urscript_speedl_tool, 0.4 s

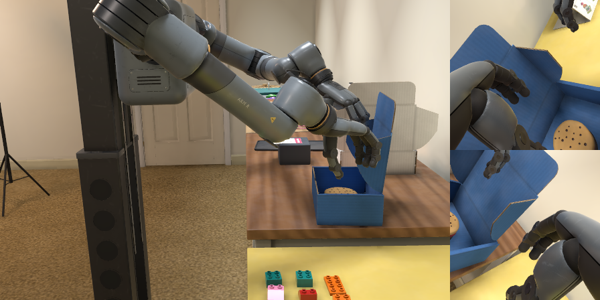R 260 286 950, 24 96 12, 86 -26 44, 49, tips 16 14 123, 26 79 124, 6 80 125, -16 80 121. L 291 260 1164, 6 100 -3, -74 6 67, 72, tips 17 -2 124, 27 -90 125, 6 -91 125, -16 -90 121. Base. Camera 1247, -1 25 97, 100 4 0

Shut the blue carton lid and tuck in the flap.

speedl(in_tool([0.000, 0.000, 0.000, 0.00, 0.00, 0.00]), a=5) # right
rq_move(125) # right
set_thumb([0.000, 0.000, 0.000]) # right
set_index([0.000, 0.000, 0.000]) # right
set_middle([0.000, 0.000, 0.000]) # right
set_ring([0.000, 0.000, 0.000]) # right
speedl(in_tool([-0.030, -0.041, -0.162, 0.12, -0.04, -0.68]), a=5) # left
rq_move(98) # left
set_thumb([-0.002, -0.016, 0.000]) # left
set_index([-0.002, 0.018, 0.000]) # left
set_middle([0.000, 0.018, 0.000]) # left
set_ring([0.001, 0.011, 0.000]) # left
set_base([0.000, 0.000, 0.000])
